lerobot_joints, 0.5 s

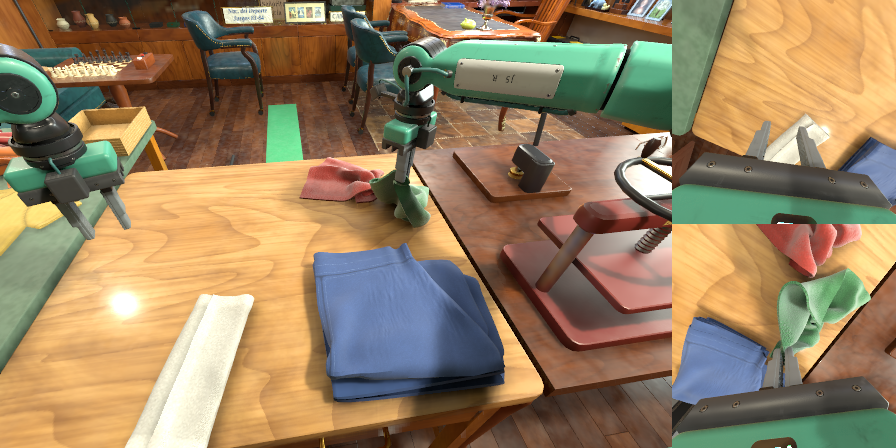R joints 112 37 -110 86 -72 85 5, 655 -224 953, -1 0 -100, 65 -76 -1, 4. L joints 93 56 -75 109 97 -106 75, 535 290 985, 0 0 -100, 34 -94 0, 39. Torso joints 510. Base. Head -8 42. Camera 138 -11 1307, 73 -10 -67, -14 -99 0
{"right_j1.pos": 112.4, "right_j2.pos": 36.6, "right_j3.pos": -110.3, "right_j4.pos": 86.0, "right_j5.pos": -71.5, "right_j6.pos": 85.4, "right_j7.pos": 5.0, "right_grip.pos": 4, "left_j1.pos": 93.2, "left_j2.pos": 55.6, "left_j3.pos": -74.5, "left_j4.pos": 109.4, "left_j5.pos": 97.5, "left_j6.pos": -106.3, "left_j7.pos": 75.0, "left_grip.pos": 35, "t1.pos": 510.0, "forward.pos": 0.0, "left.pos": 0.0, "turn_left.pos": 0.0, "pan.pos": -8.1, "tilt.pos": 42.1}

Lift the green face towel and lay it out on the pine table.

{"right_j1.pos": 117.6, "right_j2.pos": 31.3, "right_j3.pos": -107.0, "right_j4.pos": 81.0, "right_j5.pos": -69.1, "right_j6.pos": 90.8, "right_j7.pos": -2.4, "right_grip.pos": 0, "left_j1.pos": 93.2, "left_j2.pos": 55.6, "left_j3.pos": -74.5, "left_j4.pos": 109.4, "left_j5.pos": 97.6, "left_j6.pos": -106.3, "left_j7.pos": 75.0, "left_grip.pos": 35, "t1.pos": 509.4, "forward.pos": 0.0, "left.pos": 0.0, "turn_left.pos": 0.0, "pan.pos": -8.0, "tilt.pos": 42.2}
